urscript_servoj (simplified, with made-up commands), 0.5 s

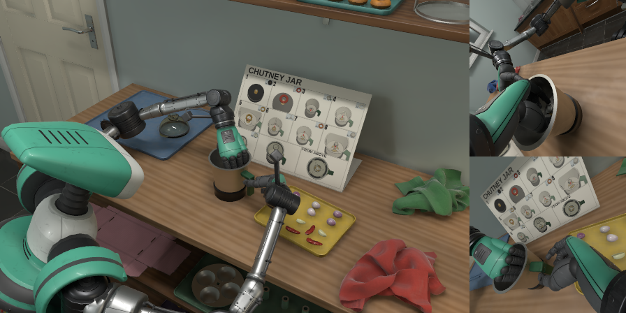R joints 104 45 -57 91 110 -61 57, 637 -36 93, -35 84 -41, 93 25 -28, 20, tips 15 22 124, 15 71 125, 7 43 74, -10 40 66, -21 39 59. L joints 128 33 -76 78 123 -84 -57, 606 51 71, 12 -4 -99, 26 97 -1, 16, tips 15 -25 124, 16 -68 126, 6 -44 74, -9 -40 66, -21 -39 59. Torso joints 36. Base. Camera 160 -889 878, 36 73 -58, 90 -44 0
right: servoj([1.8219, 0.7810, -0.9879, 1.5804, 1.9268, -1.0646, 0.9959])
right: rq_move(201)
right: set_thumb([0.015, 0.022, 0.124])
right: set_index([0.015, 0.071, 0.125])
right: set_middle([0.007, 0.043, 0.074])
right: set_ring([-0.010, 0.040, 0.066])
right: set_little([-0.021, 0.039, 0.059])
left: servoj([2.2288, 0.5805, -1.3351, 1.3569, 2.1429, -1.4720, -0.9933])
left: rq_move(212)
left: set_thumb([0.015, -0.025, 0.124])
left: set_index([0.016, -0.068, 0.126])
left: set_middle([0.006, -0.044, 0.074])
left: set_ring([-0.009, -0.040, 0.066])
left: set_little([-0.021, -0.039, 0.059])
set_torso([0.036])
set_base([0.000, 0.000, 0.0000])

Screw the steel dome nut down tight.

right: servoj([1.8113, 0.7811, -0.9910, 1.5786, 1.9270, -1.0595, 0.9891])
right: rq_move(203)
right: set_middle([0.007, 0.043, 0.073])
left: servoj([2.4207, 0.7284, -1.5431, 1.7647, 1.6775, -1.1625, 0.1522])
left: set_thumb([0.016, -0.024, 0.124])
left: set_index([0.015, -0.069, 0.126])
left: set_middle([0.006, -0.043, 0.074])
left: set_little([-0.021, -0.039, 0.060])
set_torso([0.039])
set_base([0.000, 0.000, 0.0001])
